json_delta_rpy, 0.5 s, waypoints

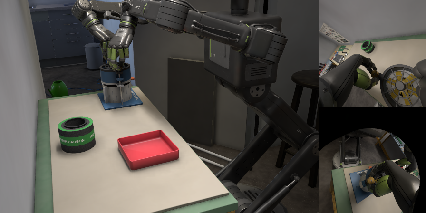R 480 -231 169, -1 1 -100, -69 72 2, 18, tips 17 30 124, 24 64 126, 6 62 125, -10 42 56, -22 42 51. L 475 -72 171, 0 -1 -100, -67 -75 1, 18, tips 16 -30 124, 25 -64 125, 6 -63 124, -10 -41 57, -22 -41 52. Base. Camera 672 1104 486, -26 -89 -38, -95 30 -4

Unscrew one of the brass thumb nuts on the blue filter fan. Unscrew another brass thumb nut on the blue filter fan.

{"right": {"position": {"x": -0.4, "y": 1.1, "z": 0.4}, "rotation": {"roll": -0.5, "pitch": -0.2, "yaw": 11.7}, "grip": 0.30, "thumb": {"thumb_x": -0.3, "thumb_y": -5.5, "thumb_z": 0.1}, "index": {"index_x": -0.6, "index_y": 5.2, "index_z": 0.0}, "middle": {"middle_x": 0.0, "middle_y": 6.0, "middle_z": 0.0}, "ring": {"ring_x": 0.0, "ring_y": -1.0, "ring_z": 1.0}, "little": {"little_x": 0.6, "little_y": -0.8, "little_z": 0.5}}, "left": {"position": {"x": -1.3, "y": 1.2, "z": 0.3}, "rotation": {"roll": 0.2, "pitch": 0.4, "yaw": 11.9}, "grip": 0.28, "thumb": {"thumb_x": 0.5, "thumb_y": 4.3, "thumb_z": -0.3}, "index": {"index_x": -0.2, "index_y": -4.2, "index_z": 0.2}, "middle": {"middle_x": 0.0, "middle_y": -5.2, "middle_z": 0.1}, "ring": {"ring_x": 0.0, "ring_y": 1.0, "ring_z": 1.0}, "little": {"little_x": 0.6, "little_y": 0.8, "little_z": 0.5}}, "base": {"forward": -0.2, "left": 0.4, "turn_left": 0.0}}
